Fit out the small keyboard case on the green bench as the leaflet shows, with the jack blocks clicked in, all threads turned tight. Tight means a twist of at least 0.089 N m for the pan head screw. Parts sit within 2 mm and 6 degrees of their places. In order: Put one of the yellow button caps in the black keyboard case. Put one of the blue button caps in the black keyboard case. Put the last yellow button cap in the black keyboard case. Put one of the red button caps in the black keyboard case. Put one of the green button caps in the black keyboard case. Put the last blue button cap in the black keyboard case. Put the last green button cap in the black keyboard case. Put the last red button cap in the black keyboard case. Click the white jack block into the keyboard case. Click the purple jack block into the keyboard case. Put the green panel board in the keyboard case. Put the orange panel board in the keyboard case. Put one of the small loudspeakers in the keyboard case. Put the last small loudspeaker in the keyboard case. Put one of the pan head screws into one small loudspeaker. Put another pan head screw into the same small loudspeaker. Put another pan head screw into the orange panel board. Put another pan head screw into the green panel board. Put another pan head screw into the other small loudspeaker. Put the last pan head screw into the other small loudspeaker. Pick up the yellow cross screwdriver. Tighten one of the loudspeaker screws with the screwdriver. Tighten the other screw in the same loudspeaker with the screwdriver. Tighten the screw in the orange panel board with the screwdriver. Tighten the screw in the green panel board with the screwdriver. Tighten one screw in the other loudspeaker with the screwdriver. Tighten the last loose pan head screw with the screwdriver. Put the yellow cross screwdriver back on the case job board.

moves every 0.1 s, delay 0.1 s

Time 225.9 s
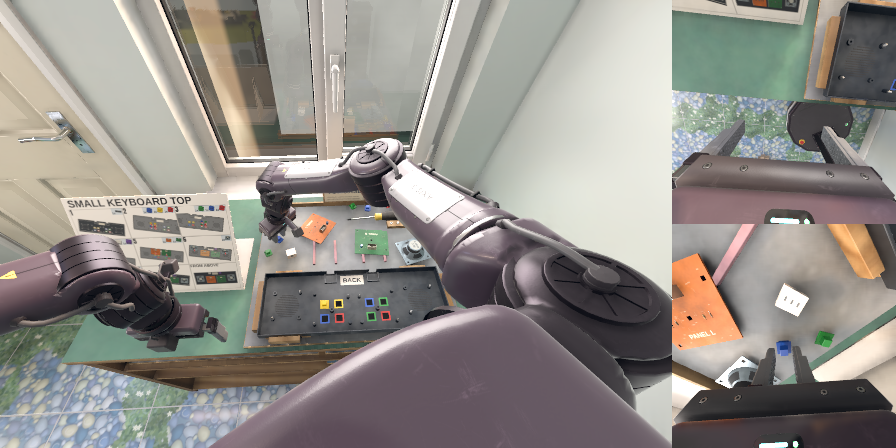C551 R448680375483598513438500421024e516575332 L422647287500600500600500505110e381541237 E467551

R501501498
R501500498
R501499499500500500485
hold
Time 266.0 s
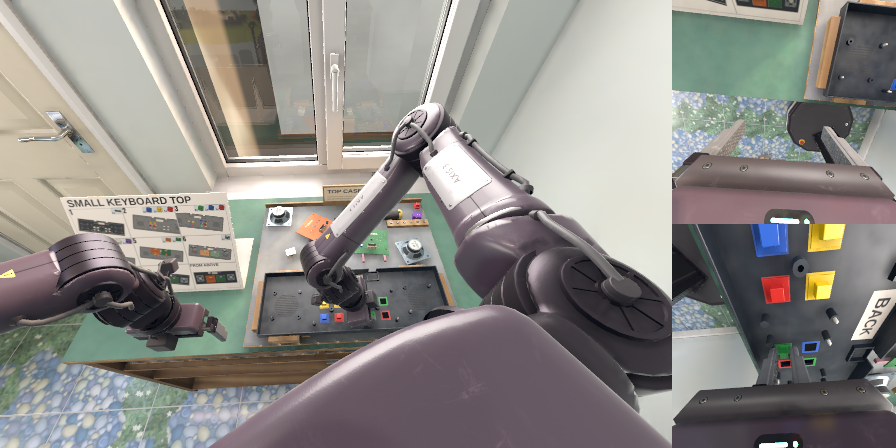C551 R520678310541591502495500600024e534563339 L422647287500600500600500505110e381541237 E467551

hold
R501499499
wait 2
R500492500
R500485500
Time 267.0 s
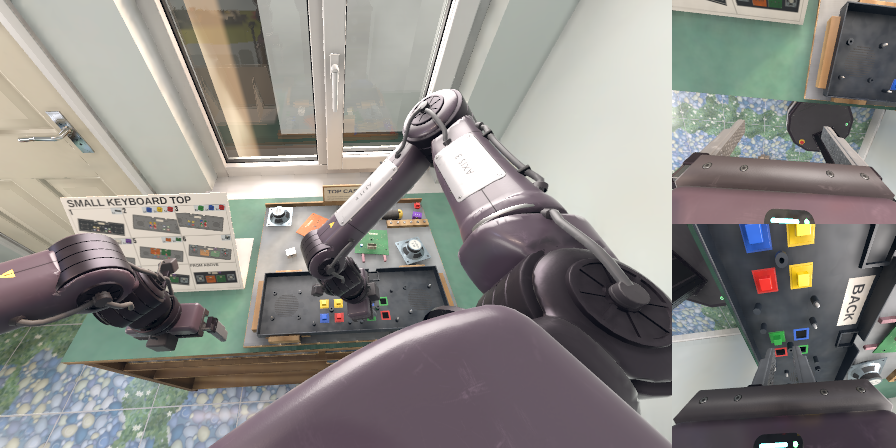C551 R521670315539592504503494600024e540557340 L422647287500600500600500505110e381541237 E467551

R503493547514520507500
R504495552515522508500
R503496553515524508500
R503497554514524509500e529502495
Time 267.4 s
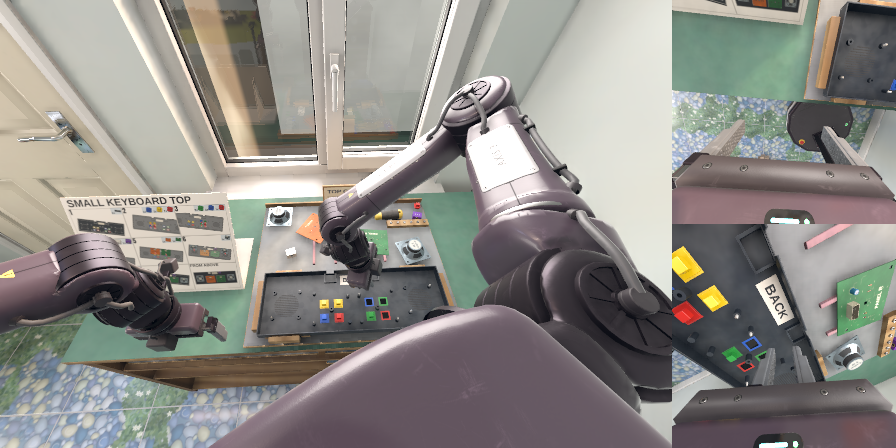C551 R522668337531594513537476590024e554553338 L422646287500600500600500505110e381541237 E467551

R502497554514523510500e531509493 Le501501502
R504498554513524510500e527511493 Le500502501
R504499553513524511500e519507495
R503499554513523512500
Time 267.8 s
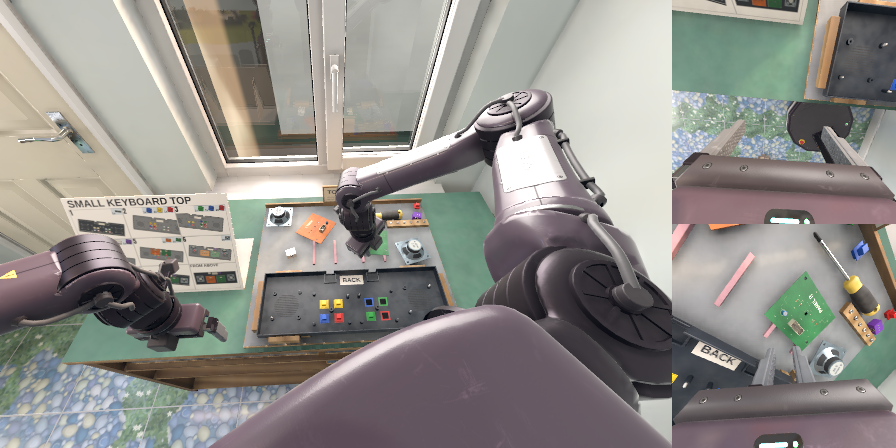C551 R523668362522595522570469564024e565557335 L422647287500600500600500505110e381542237 E467551

R502499553512523513500
R502499553511524513500
R502500553510524514500
R502501552510523514500
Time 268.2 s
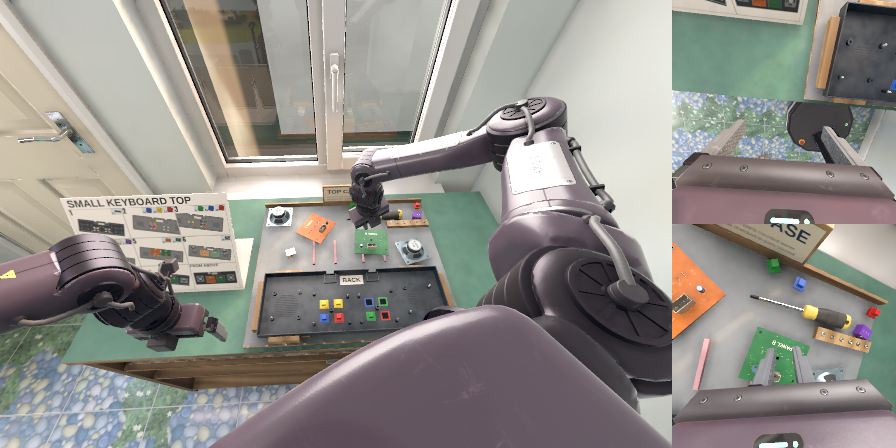C551 R525668386513594531593478529024e568559334 L422647287500600500600500505110e381542237 E467551

R502501548509521513500
R501502542507518512500
R501503534506515511500
R501503526505512509500
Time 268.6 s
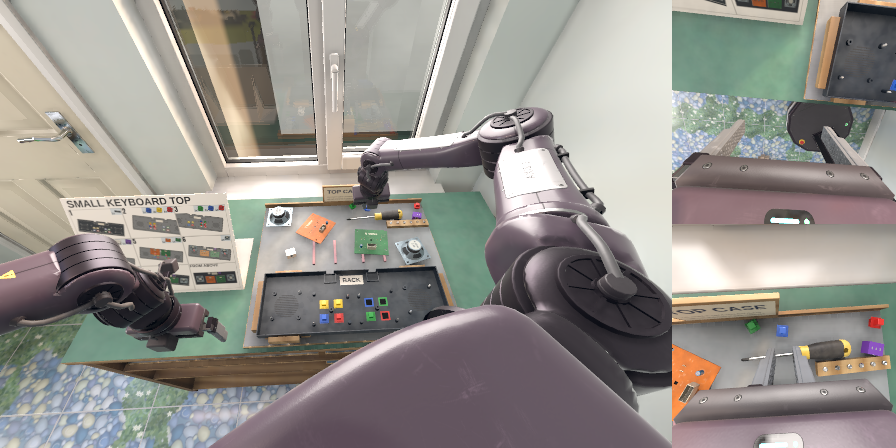C551 R526670405506592538600494499024e566563334 L422647287500600500600500505110e381542236 E467551

R500503517503507506500
R499503509502504503500
R500502503
hold
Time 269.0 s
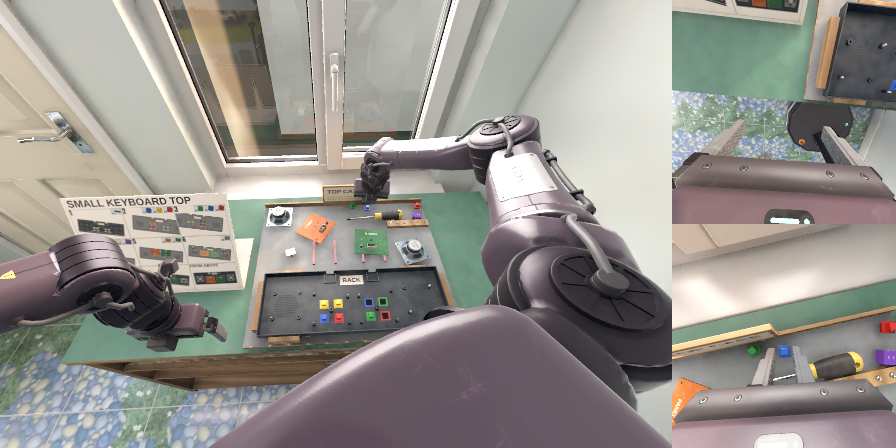C551 R526672411504591540600500491024e564565335 L422647287500600500600500505110e381542236 E467551

hold
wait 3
R499498498
hold
R500498498
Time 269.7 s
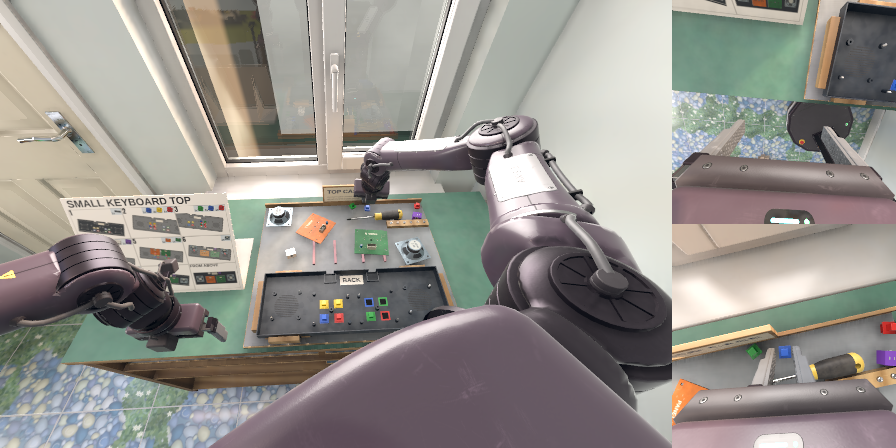C551 R526671411504591541600500491024e564565335 L422647287500600500600500505110e381542236 E467551

hold
hold
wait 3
R500503499
R500507499
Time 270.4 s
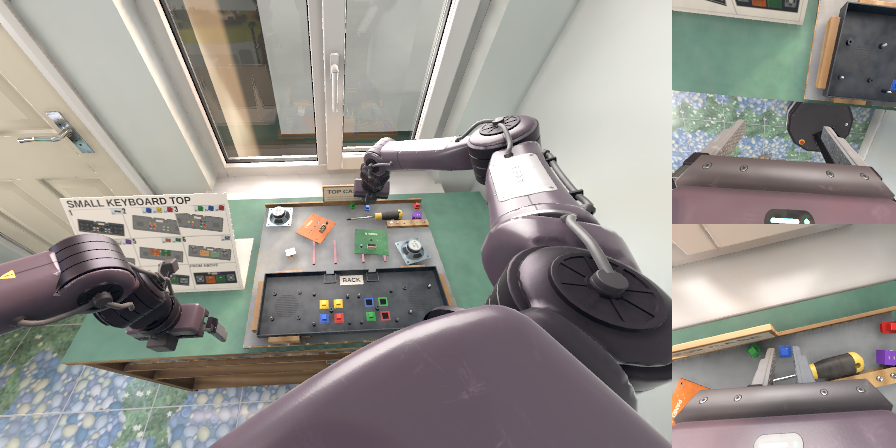C551 R526672411504591541600500491024e564566335 L422647287500600500600500505110e381542236 E467551

R500511499500501500500e489505502
R500513499
R500511499
R500508498
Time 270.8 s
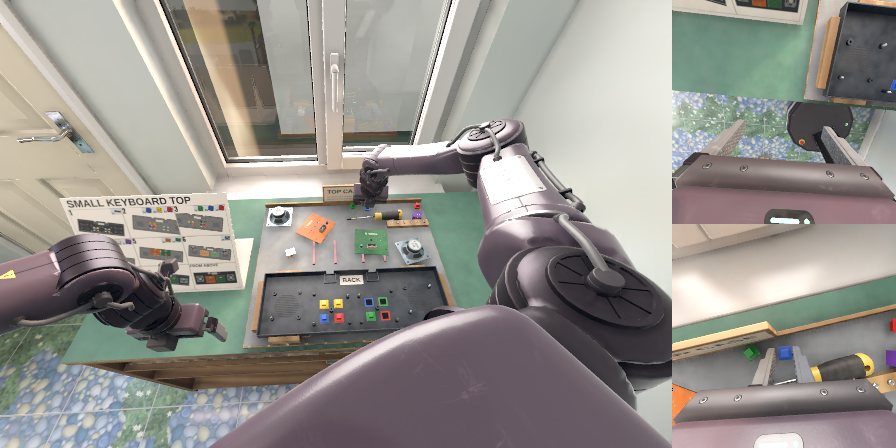C551 R526678411504591540599500490024e560568335 L422647287500600500600500505110e381542236 E467551

R500505498
R500503498
R500501499
hold
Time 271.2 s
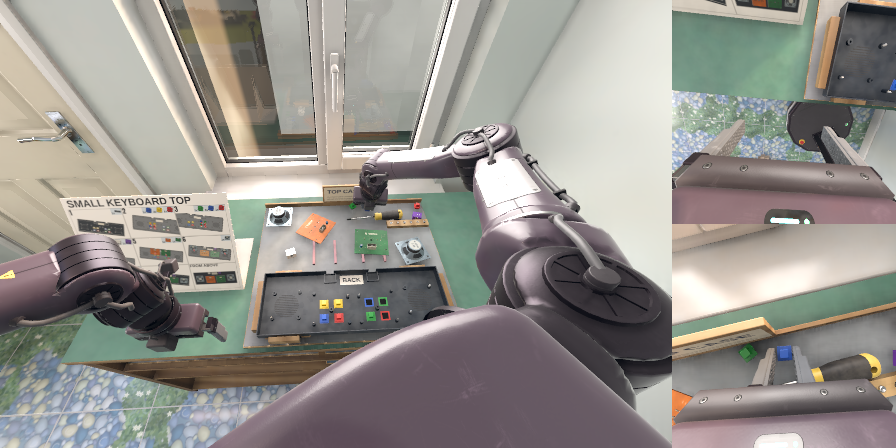C551 R526680411504591540599500490024e559569335 L422647287500600500600500505110e381542236 E467551

hold
R500498498500500500485
hold
hold
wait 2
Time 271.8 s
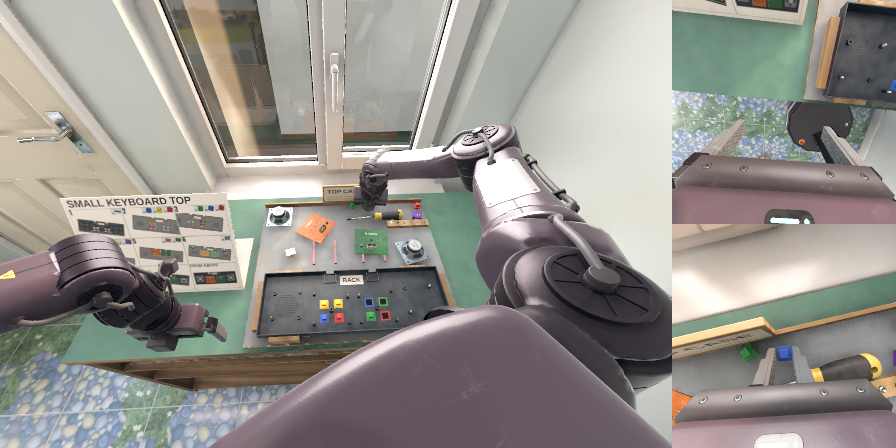C551 R526680411504591540599500490011e560569335 L422647287500600500600500505110e381542236 E467551

R500499499500500500497
hold
R500499498500500500497
R500499498500500500497
R500499498500500500497
R500499498500500500497
R500499498500500500497
R500499498500500500497
R500498498500500500497
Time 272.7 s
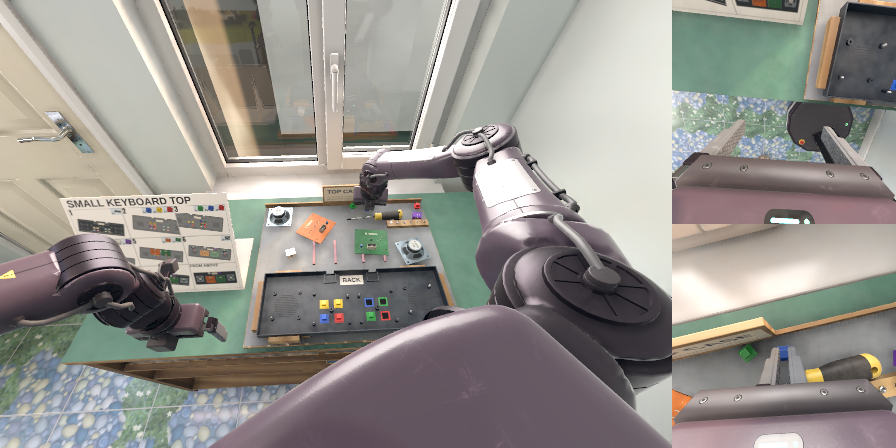C551 R526680411504591540599500490011e560569335 L422647287500600500600500505110e381542236 E467551

R500493496500501500497
R499486492500503501497
R498480481498508502497
R498478468497513502497
